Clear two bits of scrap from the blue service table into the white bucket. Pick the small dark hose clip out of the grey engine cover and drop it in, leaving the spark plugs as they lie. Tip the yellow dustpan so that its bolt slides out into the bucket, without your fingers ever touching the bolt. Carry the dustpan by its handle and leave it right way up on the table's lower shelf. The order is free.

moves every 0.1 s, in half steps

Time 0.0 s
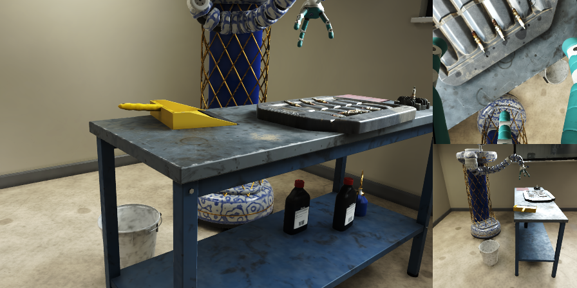C515 R593487611488590458406503533142t500418647i571541647m429541647e579446698

R499498503
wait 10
R500498500
R501498497
R501498493
R501498491497498499500
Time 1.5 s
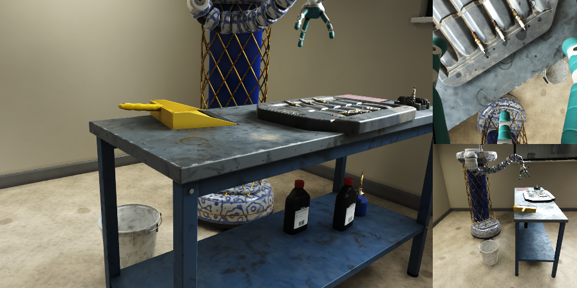C515 R594487610488590458406503533142t500418647i571541647m429541647e579446697

R501498487
R502498484497496499500e498506486
R505496481497496499500e497506482
R503498477497496499500e495508478
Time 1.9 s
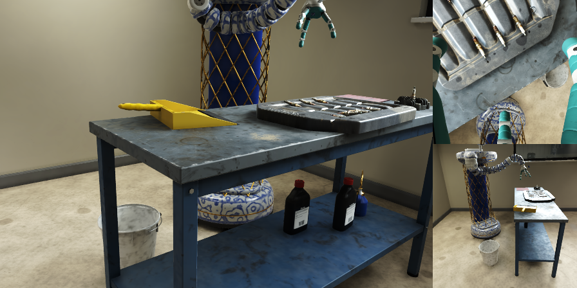C515 R594486607489589457405504531142t500418647i571541647m429541647e579447695

R505498474496494500500e494508481
R505500470496494500500e494512474
R506500467496494500500e495512472
R505500465495494498500e495512472
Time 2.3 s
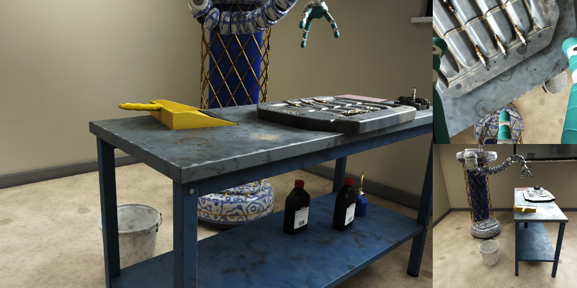C515 R595486601491588454404504528142t500418647i571541647m429541647e578448691

R504502464495492498500e492512471
R505502461495492498500e490510470
R504504457495492498500e490512465
R503504455495492498500e487512464
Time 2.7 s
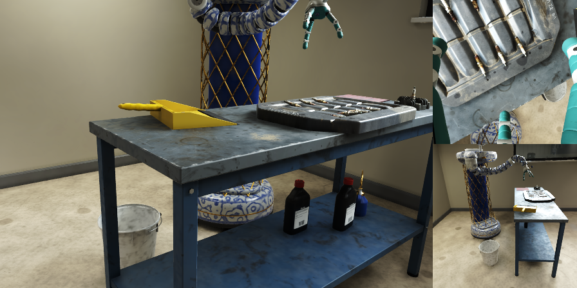C515 R596487594494587451403506523142t500418647i571541647m429541647e577450685

R503504455495490498500e488518460
R502506454495490498500e485518459
R499510451495490498500e484520457
R501512450497490497500e483518453
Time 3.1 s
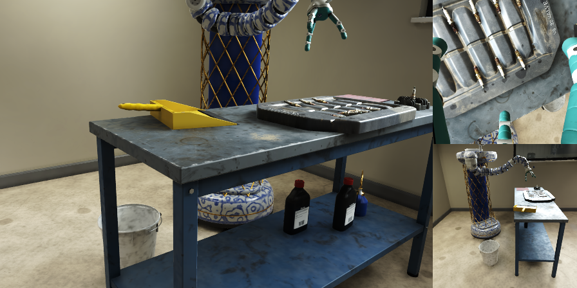C515 R597488586497586449402507518142t500418647i571541647m429541647e575453678

R496514450497490497500e478520453
R497516451497490497500e477520455
R495520450497490497500e476526452
R495522450497490497500e469528452
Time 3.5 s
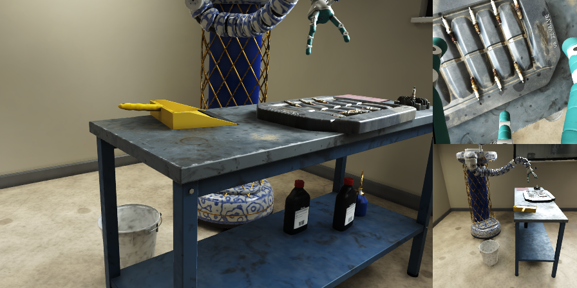C515 R597492575501585447401508511142t500418647i571541647m429541647e571456670

R492524449497490497500e469528452
R491522452497490497500e466526455
R489524453496490495500e466530455
R487524453496488495500e461530458
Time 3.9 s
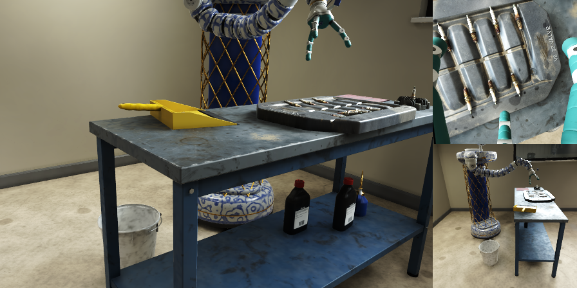C515 R596497566506584446401510505142t500418647i571541647m429541647e566460662

R484526455498490494500e458532455
R482528457498490494500e462532455
R483530459498490494500e463532457
R481530460498490494500e461532458
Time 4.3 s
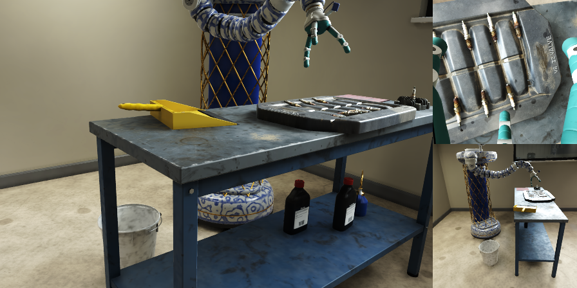C515 R593502558511583446401513499142t500418647i571541647m429541647e560465654

R482530462498490494500e460532460
R478528463500490494500e455530458
R479528465500492494500e456528462
R476526469499492492500e455530464
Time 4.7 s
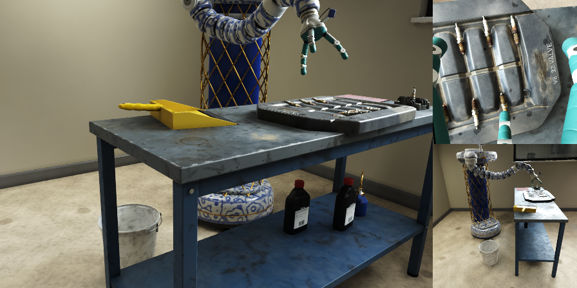C515 R590508552516583446401516494142t500418647i571541647m429541647e552470647

R478526472499492492500e455530469
R476524473499492492500e455528469
R479524474500492494500e457524470
R477524477500494494500
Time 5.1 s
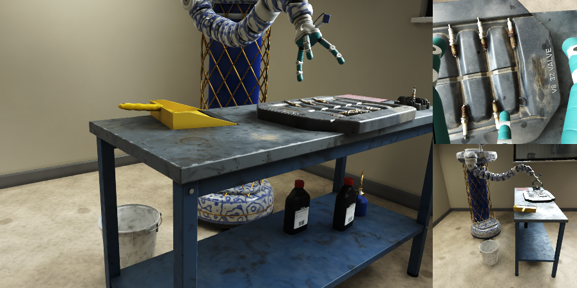C515 R586512546522582447403520489142t500418647i571541647m429541647e545475642

R479524481499494492500
R477522481499496492500
R478520483499494492500
R479518485500496494500e464522480
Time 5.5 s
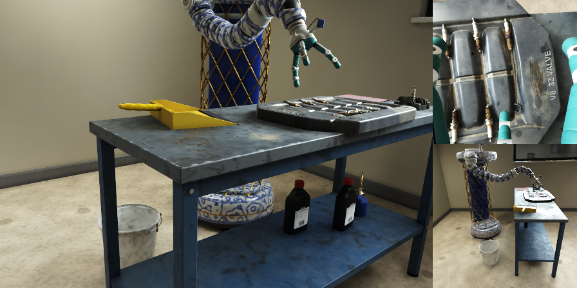C515 R582516543528580447404524486142t500418647i571541647m429541647e539479639

R482516488500496494500e463524483
R483514490500496494500
R484510492500496494500
R484508492500496494500
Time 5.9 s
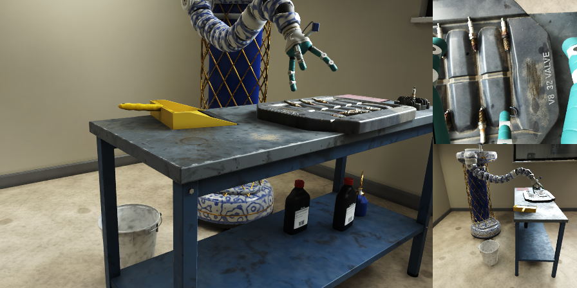C515 R579519541531579448405527484142t500418647i571541647m429541647e533483636

R486506493500498494500
R489506494500498494500
R490504496
R492504497500498496500
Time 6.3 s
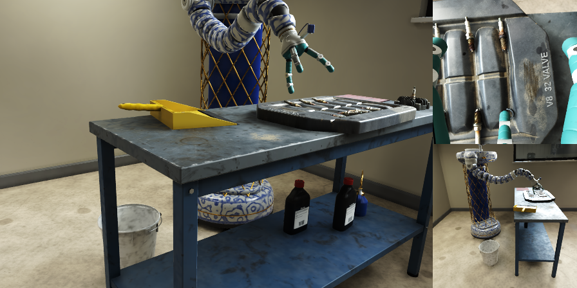C515 R577520539535578448406530483142t500418647i571541647m429541647e529485635

R495502498
R495502498
hold
hold
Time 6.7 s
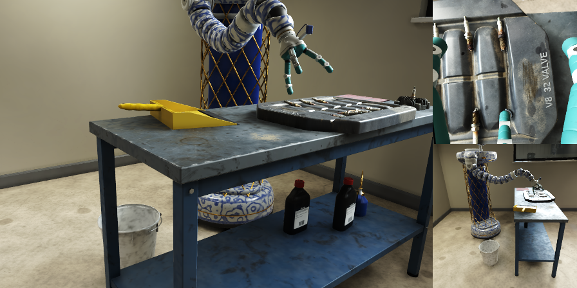C515 R576521539536578449407531483142t500418647i571541647m429541647e527485634

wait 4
R502496504
hold
hold
hold
R501518493
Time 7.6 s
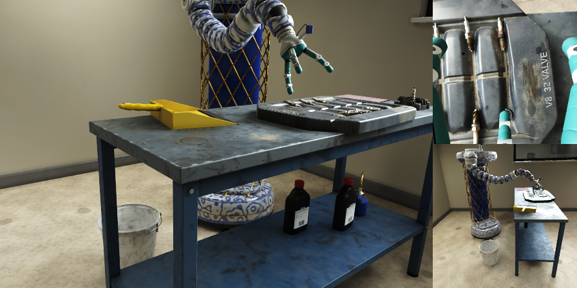C515 R576521539536578449407531483142t500418647i571541647m429541647e527485634

R503536486497498499500
R503552486
R501552491
R500548500500500500500
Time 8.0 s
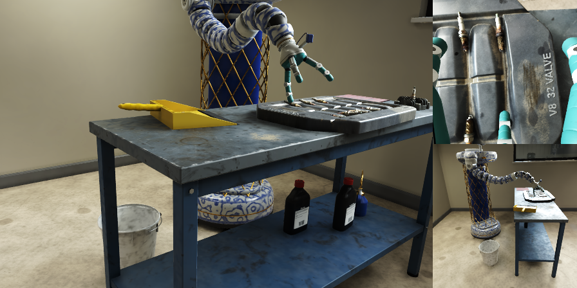C515 R577529536536577448407532482142t500418647i571541647m429541647e527488634

R497544503503500503500
R492534512511500506500
R486524519518500512500
R484514524521500515500
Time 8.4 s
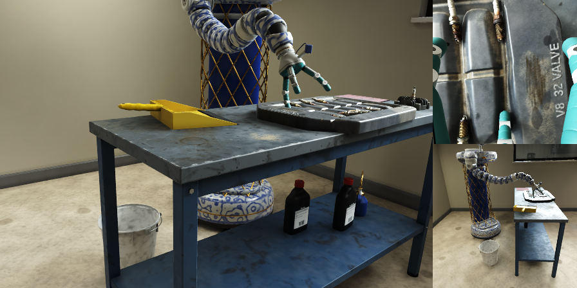C515 R575536538534581453406529483142t500418647i571541647m430541647e528488633

R484510524522500517500
R482514525525500518500e513424475
R480514525524500516500e512422476
R481500523516500513500
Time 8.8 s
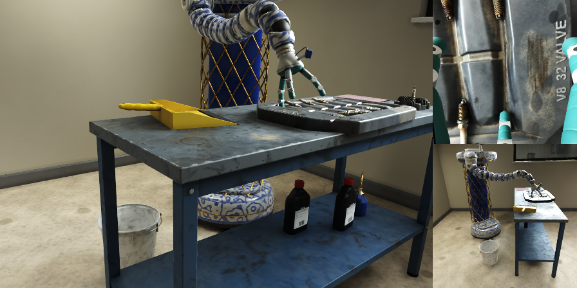C515 R572538542525590464403522487142t500418647i571541647m429541647e530477629

R484498524509500507500
R485490521
R484488519
R483492522
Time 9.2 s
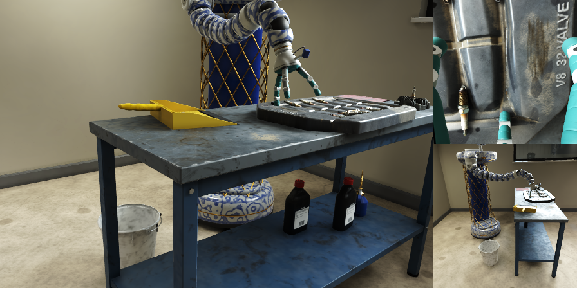C515 R569538546523592468403520488142t500418647i571541647m431540647e529479631

R484486519
R485490521
R485492521
R486498523
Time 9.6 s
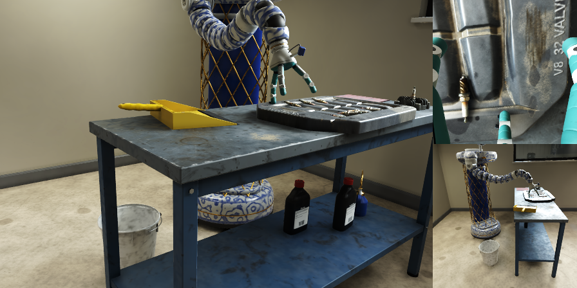C515 R566536549523592468403520488142t500418647i571541647m429541647e527484633

R485494521t500505500i495497500m505497500
R495478509t500512500i490494500m510494500
R502464499501498502500t500511500i490494500m510494500
R498460505506490508500t500509499i491495499m509495499
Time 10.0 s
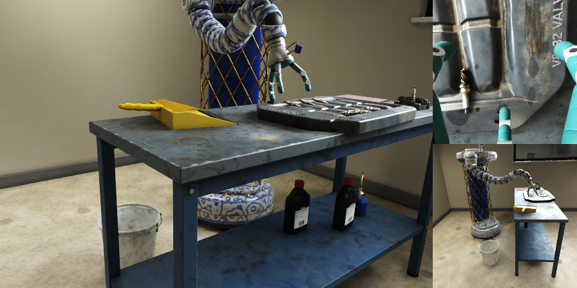C515 R564533551523592468403520488126t500429647i561535647m439535647e526485634

R489468520512482512500t500506500i491495500m509495500
R474486537516474517500t500505500i490495500m509495500
R467502546517470521500t500506500i490494500m510494500
R462510550518468523500t500507500i490494500m509494500
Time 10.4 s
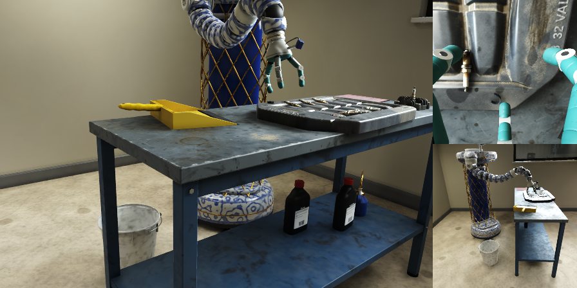C515 R561530556518596478404512475103t500436647i550529647m450529647e526478632

R461514553519468525500t500508500i490494500m510494500
R462514550518468523500t500508500i490494498m510494498
R468514548517472521500t500508500i490494494m510494495
R476512536513478516500t500509500i490494490m511494490e519484503
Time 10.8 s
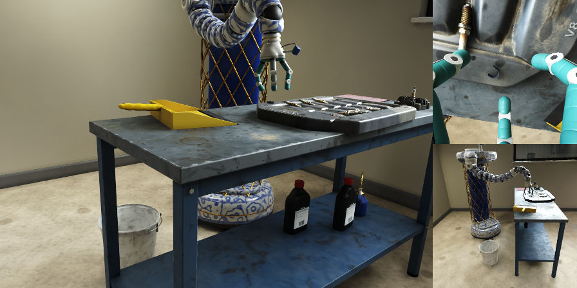C515 R554532565508599490409503458077t500447647i537521644m462521645e527477632

R483508527512484512500t500509500i489494488m511494488e526474506
R490502517508490508500t500511495i490494492m510495491e522476506
Rt500512490i495497495m508496495e514484503
Rt500512488i498499499m502499499
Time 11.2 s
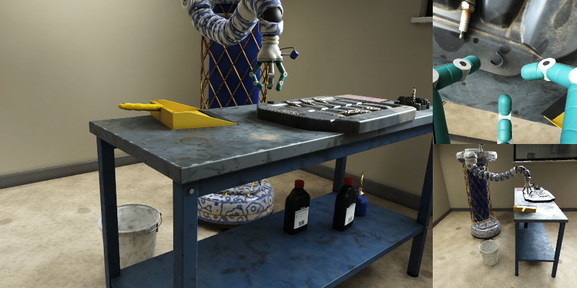C515 R551534569503600496412500452049t500461642i525514633m475515633e530474633

R501498502t500512491i497498500m503498500
Rt500509495
Rt500504500i496498498m504497498
R501498502t500493504i499500500m501500500
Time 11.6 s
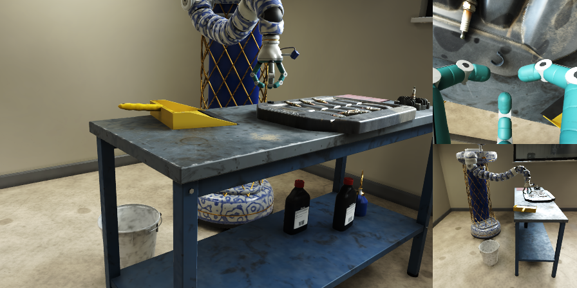C515 R552534569502600496413500451036t500473633i522513633m478513633e531474634

Rt500498499
Rt500501498
Rt500504497m499500500
hold
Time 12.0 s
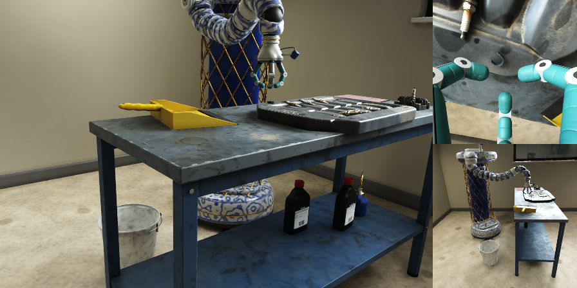C515 R552534569502600496413500452037t500471633i522513633m478513633e531474634

R502504504t500503500
R505518507e509506507
R508534510e517508515
R511544511e522508517
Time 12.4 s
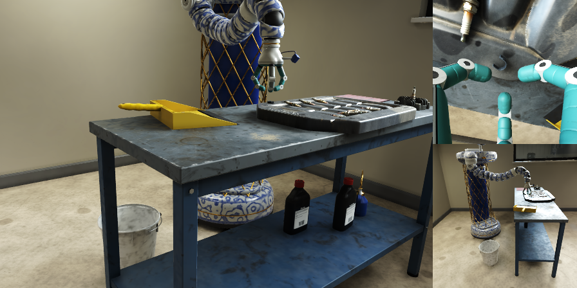C515 R552537570502600496413500452036t500474633i522513633m478513633e532475635

R510544509e523506514
R506538504e518502512
R504534505e514502507
R501528502e511498506
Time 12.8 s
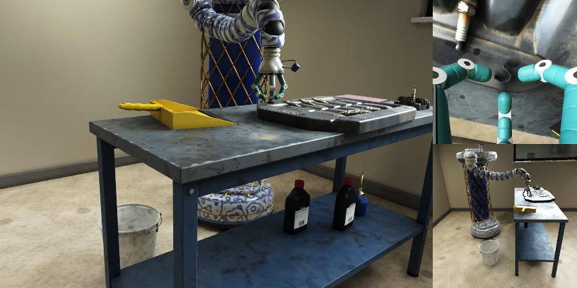C515 R553544570502600497412500452035t500474633i522513633m478513633e535475637

R502522504e511496506
R500516504
hold
hold
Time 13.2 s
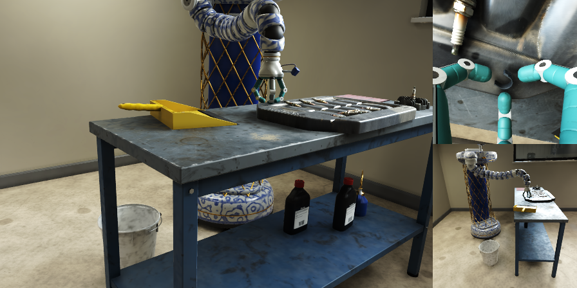C515 R554548571502600496413500452035t500474633i522513633m478513633e536475638

Rt500505500i496497500m504498500
hold
R501498502t500504500i495497500m504498500
Rt500503500i495497500m504497500
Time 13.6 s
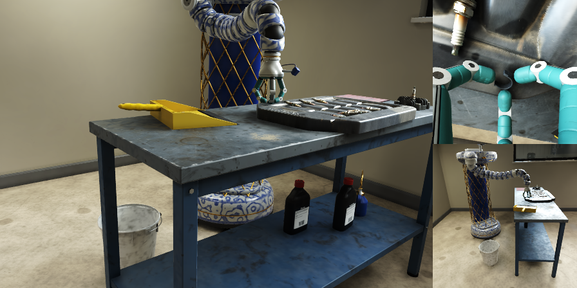C515 R554548571502600496413500452026t500479633i518510633m482511633e536475638

Rt500503500i495497500m504497500
Rt500503500i495497500m504497500
Rt500504500i495497500m505498500
Rt500504500i495497500m505498500
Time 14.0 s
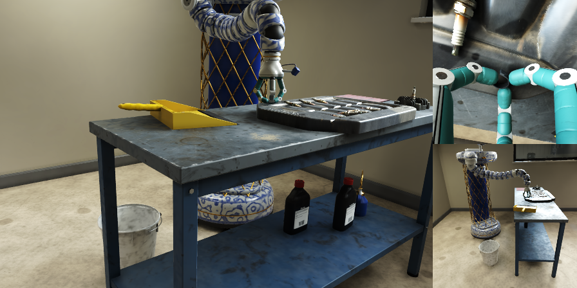C515 R554548571502600496413500452014t500483633i512507633m487508633e536475638

Rt500504500i495497500m505498500
Rt500505500i495497500m505497500
Rt500505500i495497500m504497500
Rt500505499i495497499m505497499
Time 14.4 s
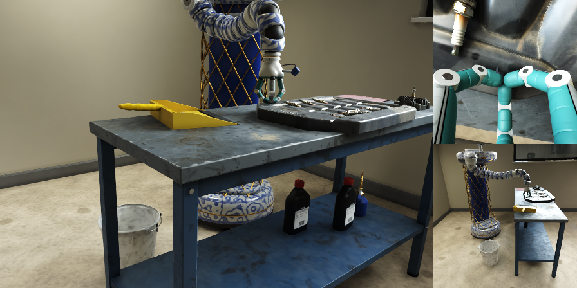C515 R554547571502600496413500452003t500489633i507504634m492505633e536475638

Rt500505499i499499499m505497499
Rt500501499i497499498m502499499
Rt500503497i494497496m504497496
Rt500503497i493497495m505497495
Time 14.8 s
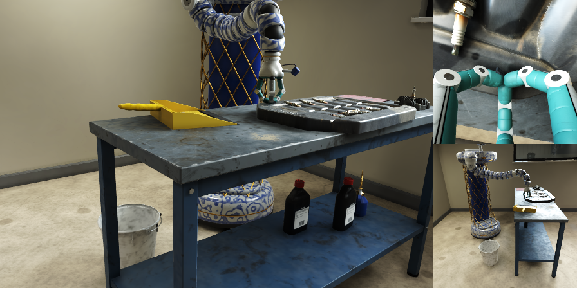C515 R554548571502600496413500452001t500489633i506503634m493504633e536475638

hold
hold
R501494502m504497497
R501486502e506478500
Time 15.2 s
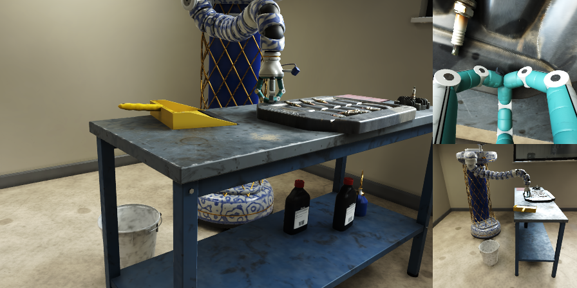C515 R554547571502600496413500452001t500490632i506503633m493504633e536475638

R500478500e506466500
R502474499497500499500e512456504
R502472495496500500500e514452503
R504470490492500497500e511446506
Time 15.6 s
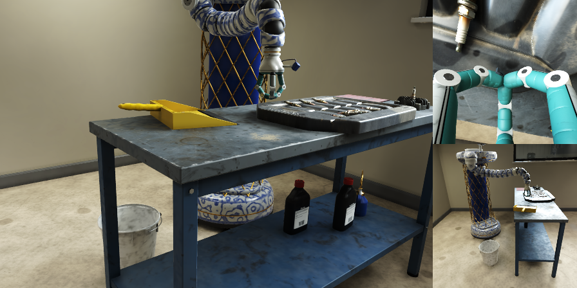C515 R554543570503600495412500452001t500490632i506503633m493504633e538468638

R511466478485500495500
R517458463477500492500
R521454452472500490500
R524452447469500487500
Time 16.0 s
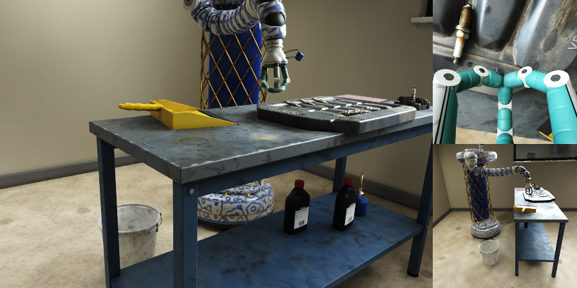C515 R557536562508598481412498452001t500490632i506503633m493504633e540463640

R519456451469500489500
R515466463475500491500
R511474474482500494500
R507486486490500496500i495497496
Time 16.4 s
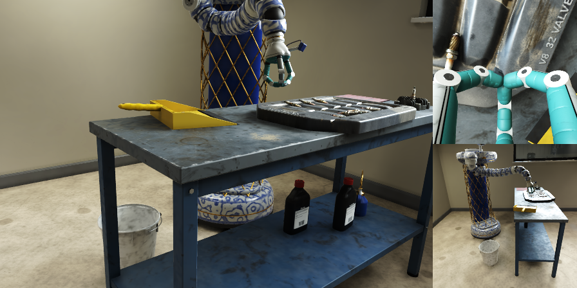C515 R560530555513594468412496452000t500490632i506503633m493504632e539464643

hold
R500496500
hold
Re506470500
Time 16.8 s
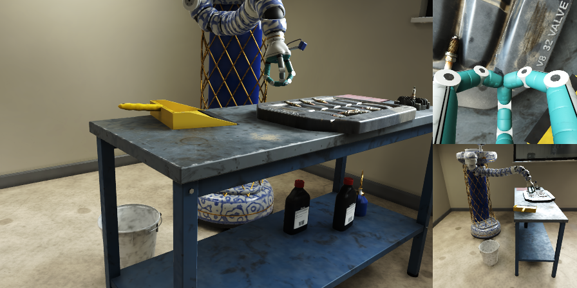C515 R560530555514593467412496452000t500490632i506503633m493504632e539464644

R501498502
hold
hold
hold
hold
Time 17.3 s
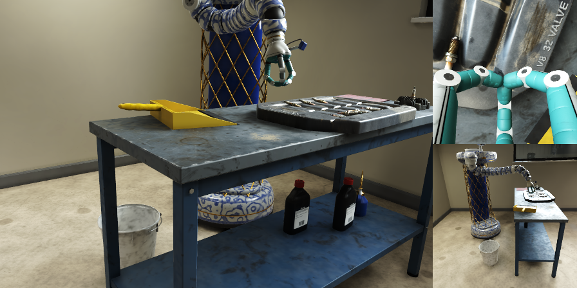C515 R560530555514593467412496452000t500490632i506503633m493504632e540460644

R477496503500502500500
R452494505499502498500
R418490506499504498500
R396486506498504496500
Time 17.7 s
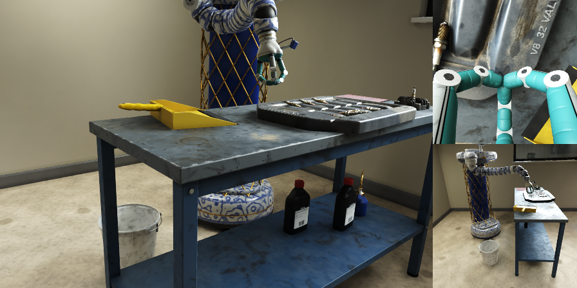C515 R551529555514593467412497454000t500490632i506503633m493504632e536460645

R379484507497506497500
R377484505497506497500
R407486506499506498500
R439490504
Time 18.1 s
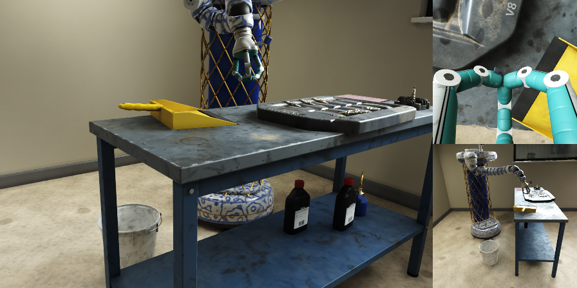C515 R531527556515592465410498457000t500490632i506503633m493504632e525459647

R467494503500502500500
R475496502
R477496503
R474494500500502500500
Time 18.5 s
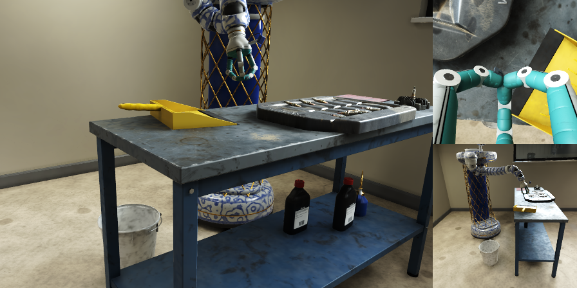C515 R526526556515592465410498457000t500490632i506503633m493504632e522459647

R472494501
R475494502
R476496504499502498500
R477496503e438596496
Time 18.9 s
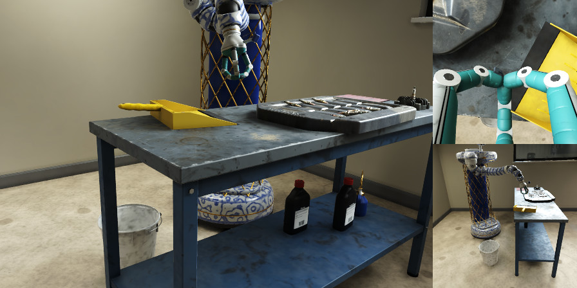C515 R522525556515592464409499458000t500490632i506503633m493504632e519459647

R467496505e422602493
R453496506498502501500e404598492
R437500511500500500500e387586495
R421500513499500498500e378572494
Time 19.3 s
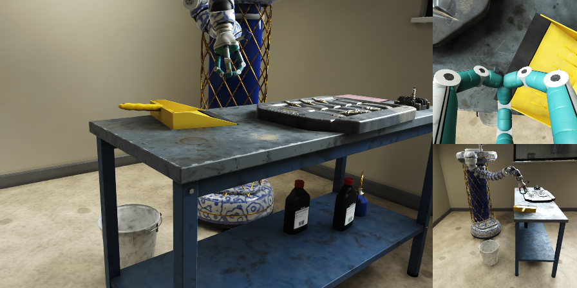C515 R515523555514592463408498460000t500490632i506503633m493504632e509471646

R398496514500502496500e362556496
R379490511498504496500e360538497
R372486510500506496500e367520499
R367484507498506496500e376512499
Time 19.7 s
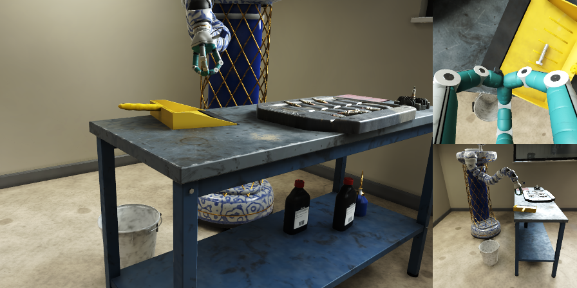C515 R494523557515591462407499463000t500490632i506503633m493504632e485479646

R366482506498506494500e385504504
R369482507498506494500e394500505
R368490511498508494500e394504509
R368500516498508494500e391512515
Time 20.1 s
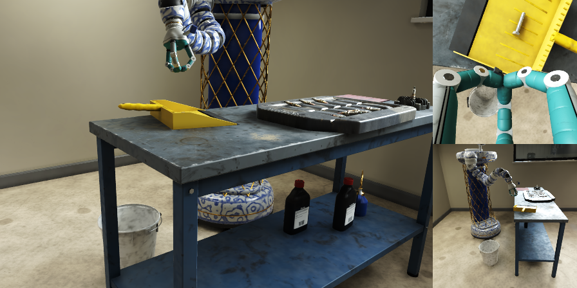C515 R470520558516590460406502467000t500490632i506503633m493504632e465480648

R371516523498508494500e385526526
R379534531498510494500e382542538
R394554542496510495500e384556554
R411568547496510495500e393564561
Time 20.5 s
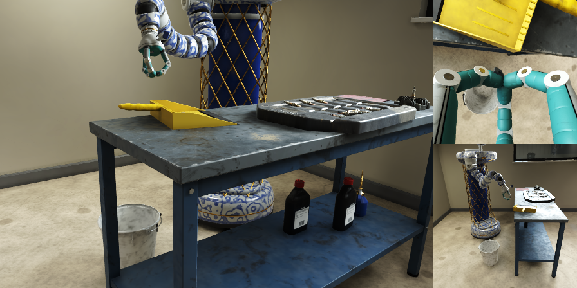C515 R449527564516589457404504472000t500490632i506503633m493504632e445486654

R430580551495510493500e403570568
R446586553497510493500e414572570
R460594555497508493500e425574574
R466598559498508494500e434574577
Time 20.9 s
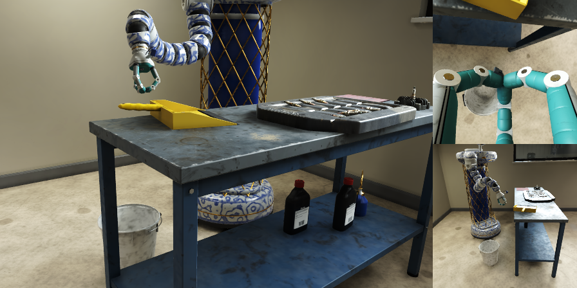C515 R439543573516588455403507478000t500490632i506503633m493504632e429498667

R471604560498510494500
R474600558498510494500
R473598555495508493500
R472598557496508495500
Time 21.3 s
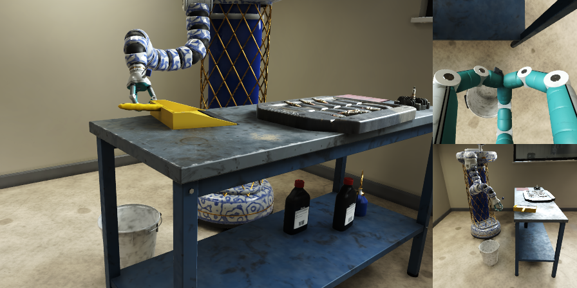C515 R434561583517586452402510484000t500490632i506503633m493504632e420511680

R474598556496508495500
R475604560498508494500
R471606560497510493500
R470612564497510493500
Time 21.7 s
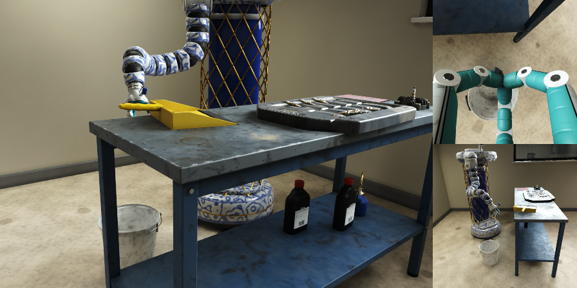C515 R429580593517585450401513489000t500490632i506503633m493504632e415522693

R468610563495510493500e491614573
R468614565496510495500
R468612563496512495500
R468616565495512493500
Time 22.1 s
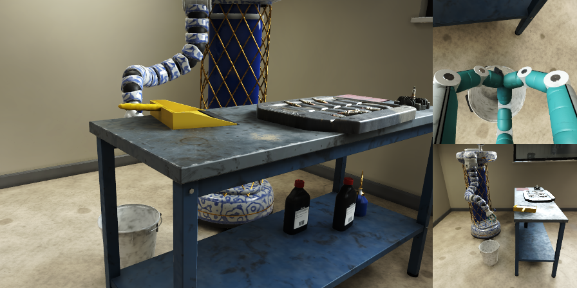C515 R423600604516583447401516495000t500490632i506503633m493504632e414540706

R468610565495512493500
R467610568494516492500
R464602569491522489500
R461584564489530485500e503554581
